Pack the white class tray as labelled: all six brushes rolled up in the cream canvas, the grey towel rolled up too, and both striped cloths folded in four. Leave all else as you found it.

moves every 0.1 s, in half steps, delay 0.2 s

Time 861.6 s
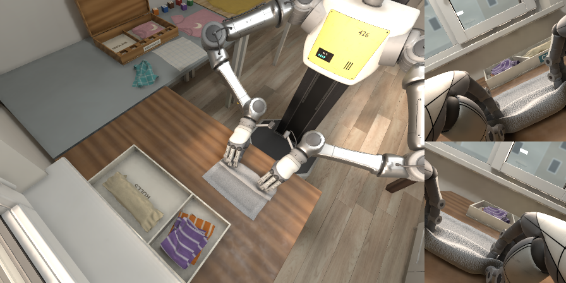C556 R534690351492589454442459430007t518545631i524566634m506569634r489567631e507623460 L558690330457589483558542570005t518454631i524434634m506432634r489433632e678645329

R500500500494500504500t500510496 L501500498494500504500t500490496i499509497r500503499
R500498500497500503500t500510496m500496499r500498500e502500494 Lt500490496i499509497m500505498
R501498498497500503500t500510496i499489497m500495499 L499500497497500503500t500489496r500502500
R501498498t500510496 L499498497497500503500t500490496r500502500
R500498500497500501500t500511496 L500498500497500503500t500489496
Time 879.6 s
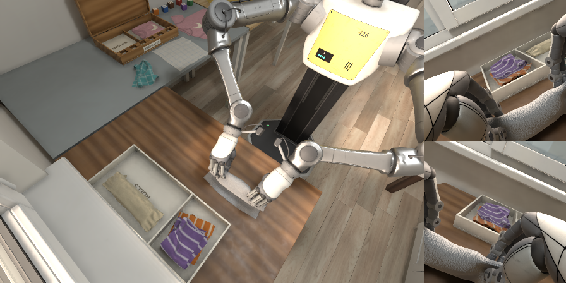C556 R519677333509596474437485424007t517541633i524564635m506565635r489560631e511592444 L544677313474596503563514576008t517459633i525436635m506434635r489439632e661617322

R499484497t501515494 Lt501485495
R502494501t501516494 L500496500t501485495i499510497
Rt501516494 L500498500500500500500t501484494i499511496
Rt501516494 L501498503t501484494m500506498r500502499
Rt501516494 Lt501484494
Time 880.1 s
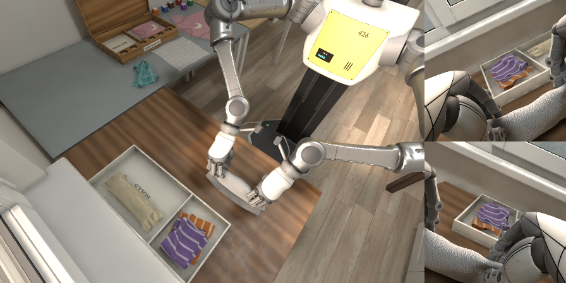C556 R518672331512597479436491423007t517541633i524564635m507564635r489559632e512587442 L542672311478597507564509577007t517459634i525437635m506435635r489440632e659613322

Rt501516494 Lt501484494
Rt501516494 Lt501484494r500501500
R503500505t501516494 Lt501484494
Rt501516494 Lt501484494
R501498503t501516494 Lt501484494
Rt501516494 Lt501484494
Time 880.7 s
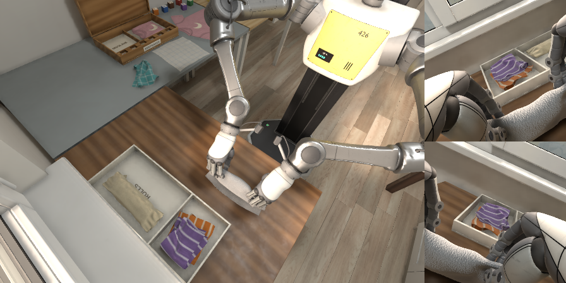C556 R518673332512597479436491423007t517541633i524564635m507564635r489559632e512587442 L542672311478597508564509577007t517459634i525437635m507435635r489441632e659613322

Rt501516494 Lt501484494
Rt501516494 Lt501484494
R499496504t501516494 L499496502t501484494
R491486510t501516494 L491486510t501484494
R482474517t501516494 L480474517501500498500t501484494
R476468522503500499500t501516494e498468512 L476468522t501484494e468476507
R474468521t501516494e501466509 L476466522503500499500t501484494
